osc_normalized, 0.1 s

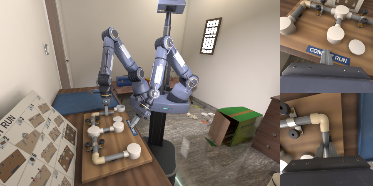R 356 -326 40, 0 -1 -100, -87 -49 0, 19. L 442 -124 36, 50 -44 -75, -66 -75 0, 0. Base. Camera 1032 40 478, -91 -19 -36, -22 97 4

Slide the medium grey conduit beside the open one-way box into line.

[-0.019, 0.031, -0.001, 0.000, 0.000, 0.000, 1.00, 0.000, 0.000, 0.000, 0.000, 0.000, 0.000, 1.00, 0.000, 0.000, 0.000]
